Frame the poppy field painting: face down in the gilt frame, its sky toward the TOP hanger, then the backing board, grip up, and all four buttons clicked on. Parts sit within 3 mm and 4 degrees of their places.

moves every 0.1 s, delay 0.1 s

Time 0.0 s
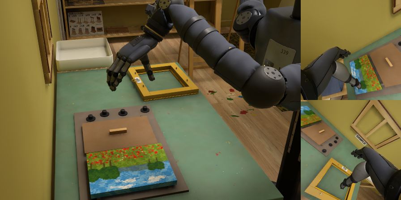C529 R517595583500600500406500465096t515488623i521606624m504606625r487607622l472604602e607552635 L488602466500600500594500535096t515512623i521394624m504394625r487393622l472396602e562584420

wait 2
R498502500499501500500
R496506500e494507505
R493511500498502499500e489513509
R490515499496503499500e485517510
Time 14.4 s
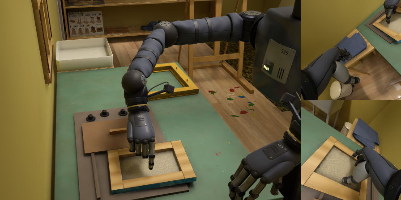C529 R499658453505600502515501401049t515503625i515591626m506544574r490540566l479539560e514596550 L555628385499600500598500518072t515497625i521410625m504409625r488409622l472407608e659592380

hold
hold
hold
R499506500500499500500t500498500i500501500
R499512500
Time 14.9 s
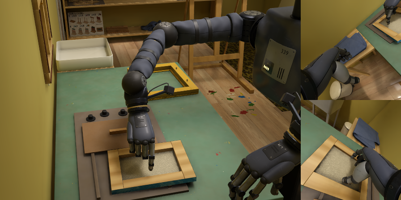C529 R499658453505600502515501401049t515503625i515591626m506544574r490540566l479539560e514596550 L555628385499600500598500518072t515497625i521410625m504409625r488409622l472407608e658592380

R499514500500499501500e501504498
R499512500499499501500t500494500i500506500
R500508500t500487498i500514498
R500505500t500488498
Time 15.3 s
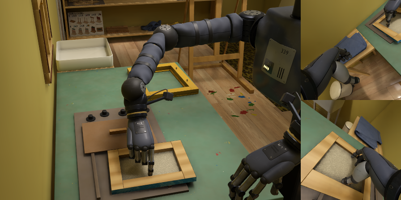C529 R498664453504600501516500401056t515499625i515596626m506544574r490540566l479539560e515599549 L555628385499600500598500518072t515497625i521410625m504409625r488409622l472407608e659592380

Rt500487497i500510498
Rt500486496i500512496
R500502500t500484495i500514495
Rt500482494i500516494
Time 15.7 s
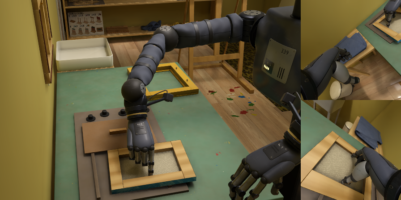C529 R498664453504600501516500401057t515497625i516596627m506544574r490540566l479539560e515600549 L556628385499600500598501518072t515497625i521410625m504409625r488409622l472407608e659592380

R500502501t500481493i499518493
Rt500479493i499520493
Rt500478492i499522491
Ri500524490
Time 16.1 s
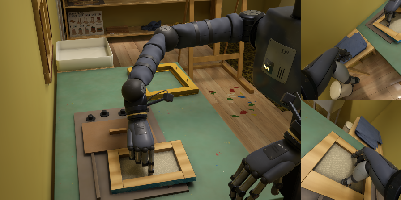C529 R498664453504600501516500401057t515497625i515595627m506544574r490540566l479539560e515600549 L556628385499600500598501518072t515497625i521410625m504409625r488409622l472407608e659592380

R500497501t501477492i500526490
R500491501i500528489
R500481500t501476492i500528488
R500474502t501474491
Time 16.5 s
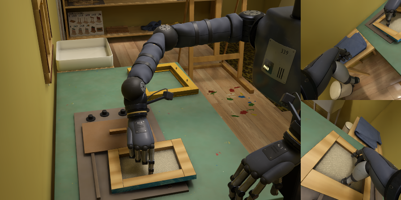C529 R498662453504600501516500401056t516499625i516598626m506544574r490540566l479539560e515599549 L555629385500600500598500518072t515497625i521410625m504409625r488409622l472407608e659592380

R499472512500503500500i500526487
R497474524500507501500t501472490i500527487e496476529
R496483539500511502500t501471489i500528486e497473544
R495491549500514502500t500470489i500528486
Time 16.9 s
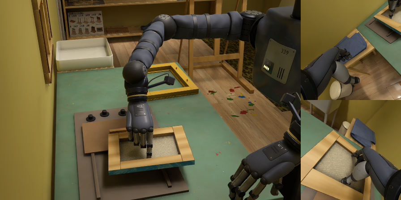C529 R497651460503600501510500400056t516500625i515598626m506544574r490540566l479539560e513591556 L555628385499600500598500518072t515497625i521410625m504409625r488409622l472407608e659592380

R495495554501516502500t502469488i500529485
R495495554501516502500t501468487i500530484
R495496553500515503500t502467487i500531484e511482549
R495496553500515503500t502466486i500532483e515483549
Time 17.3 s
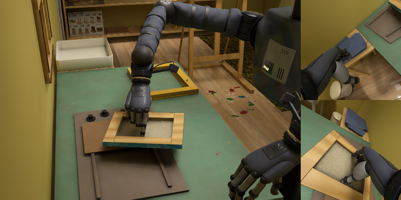C529 R495649483499600501486501401057t517499626i516598626m506544574r490540566l479539560e515582579 L555628385499600500598500518072t515497625i521410625m504409625r488409622l472407608e658592380

R496496554501516502500t502464484i500533482e518487548
R497496554501516502500t499465484i500533481e520495546
R498496553501515502500t498465484i500535481e523499547
R499497554501515502500i500536480e526502545
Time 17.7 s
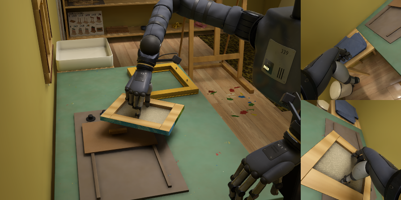C529 R494647506495600501464500407057t517499626i515598626m506544574r490540566l479539560e523577600 L555628385499600500598500518072t515497625i521410625m504409625r488409622l472407608e659592380

R501498554501515502500t499465484e529506544
R503498553500514503500i500536480e533511544
R505498553500514503500e537515543
R506499553501514502500e540516540
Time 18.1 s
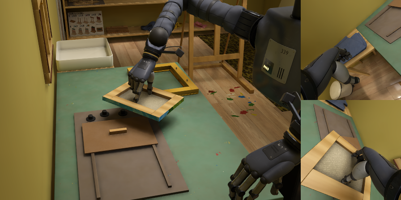C529 R494646530492600503444498417057t515499626i515598626m506544574r490540566l479539560e536580620 L555628385499600500598500518072t515497625i521410625m504409625r488409622l472407608e659592380

R507499553501514502500
R509499553501514502500
R511499553501514502500t501464484
R511500552501513502500
